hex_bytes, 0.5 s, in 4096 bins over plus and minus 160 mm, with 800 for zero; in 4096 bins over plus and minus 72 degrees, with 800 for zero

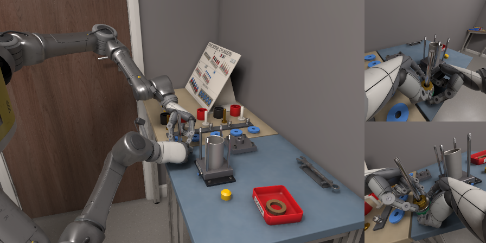R -18 485 810, 13 59 80, 99 0 -16, 26, tips 14 20 134, 17 78 135, 7 48 68, -11 47 60. L -17 453 817, -15 79 -60, -97 0 25, 17, tips 15 -28 134, 16 -74 135, 7 -48 68, -11 -46 60. Base. Camera 500, -1 42 91, 100 2 0

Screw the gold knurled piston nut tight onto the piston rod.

7FE8037FF800800800E4280080080080080080080080080080080080080B7F38026F7800963F998017EF7FD7F97F17FD800800800800800800800800800
